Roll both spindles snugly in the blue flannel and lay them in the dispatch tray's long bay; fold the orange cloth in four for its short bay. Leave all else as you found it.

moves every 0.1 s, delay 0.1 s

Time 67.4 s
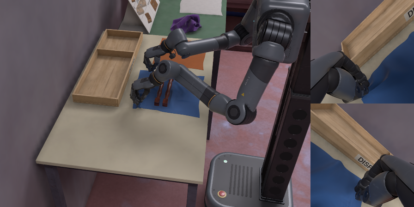C541 R492772636491599507403490520000t515539624i524550625m506551625r487551621e605737658 L481771578489599497597510479000t516457623i524447625m506448624r487448621e575733511

R500499500t501504499i500502500
hold
L500500500
Ri500502500
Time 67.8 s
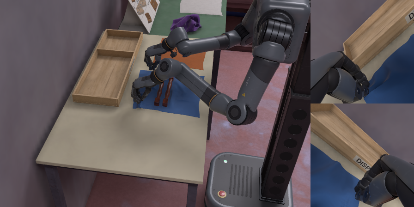C541 R493770636491599507403489520000t515539624i524550625m506551624r487551621e605737658 L481770578489599497597510480000t516458623i524447624m506448624r487448621e575733511

Ri500502500
Ri500502500
Ri500502500
Rt501503499
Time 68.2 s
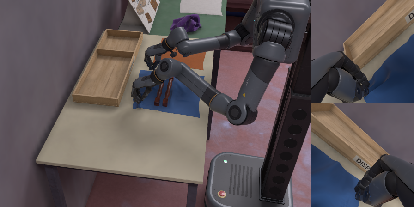C541 R493770636491599507403489520000t515539624i524550625m506551624r487551621e605737658 L481770578489599497597510480000t516458623i524447624m506448624r487448621e575733511

hold
hold
Rt501504499i500502500
Ri500502500
Ri500502500
hold
hold
hold
hold
Rt500503499i500503500
Ri500503500
Ri500503500
Ri500502500
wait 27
Rt501504499
hold
hold
hold
hold
Rt501503499
hold
hold
hold
Rt501504499i500502500
hold
hold
hold
hold
Ri500503500
Ri500503500
Ri500503500
Ri500502500
Ri500502500
hold
hold
Ri500503500
Ri500503500
Rt500503499i500503500
Ri500503500
Ri500502500
hold
hold
hold
hold
hold
hold
hold
hold
hold
hold
Rt501504499
Ri500502500
hold
hold
hold
hold
hold
hold
Ri500503500
Ri500503500
Ri500503500
Ri500505501
R499500500t501500499i501506500m500503500r500504500 Lt501499500i500501500m500498500r500498500
R498500500500499499500t500488500i501515502m500513501r499512501 L499500500t500508501i501492501m500490501r499491500
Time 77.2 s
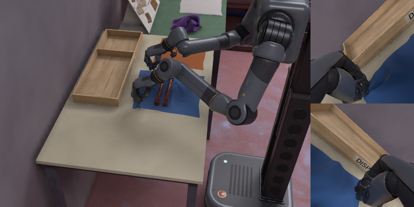C541 R493770636491599507403489520000t515540623i524550625m506551624r487551621e605737658 L481770578489599497597510480000t516458623i524447624m506448624r487448621e575733511

R497500501t500476500i502523501m500525502r498522501 L498500500499500499500t500517501i502483501m500485501r499483501
R496500501499500498500t500476500i502523500m500518500r498523500 L498500500499500498500t500518500i502483500m500486500r499487500
R496500501i502516499m500514499r499515499 Lm500490500r499491499
R496500501500500499500i501507499r499507499 L499500500500500499500t500506500r499494499
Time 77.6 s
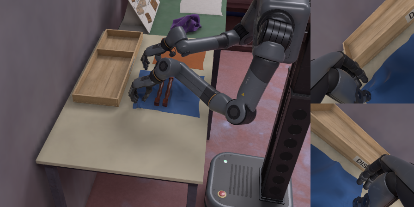C541 R492770636492599507402491520034t515521624i526572626m506572626r485571622e603737658 L481770578490599496597509479021t517472624i525433625m506434625r486434622e574733511

R497501501500500498500t501498500i500502499 L499500500500500499500i500499500m500497500
R497500501m500502500 L499500500500500498500
R496500501500500499500 L498500501
R496501501500500498500t500501500e492496506 L498500501500500499500
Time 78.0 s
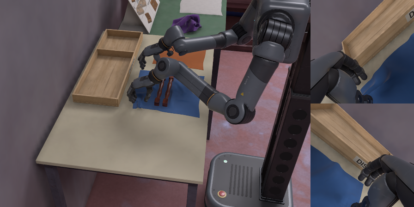C541 R490771636495600506402493520047t516514623i526579625m506578624r485578621e601736658 L481770578492600496598507479032t517478624i526429625m506429624r485429621e573732512

R496501501t501501500i500499500e492496507 L499501500499500499500
R496500502500501499500e494497503 L499500500499500498500
R497500501499500499500e494498502 L499500500
R497500500499500498500e493497505 L499500499500500499500
